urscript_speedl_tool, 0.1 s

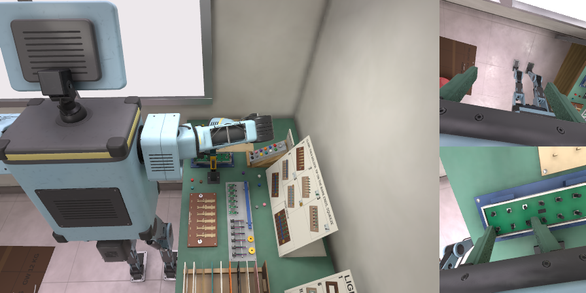R -87 1105 833, 0 99 16, 100 0 2, 59. L -694 671 970, 0 100 0, 100 0 3, 110. Base. Camera 1146, 0 77 64, 100 0 0

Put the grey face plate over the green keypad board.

speedl(in_tool([0.032, 0.013, -0.087, 0.06, -0.01, 0.19]), a=5) # right
rq_move(119) # right
speedl(in_tool([0.000, 0.000, 0.000, 0.00, 0.00, 0.00]), a=5) # left
rq_move(0) # left
set_base([0.000, 0.000, 0.00])
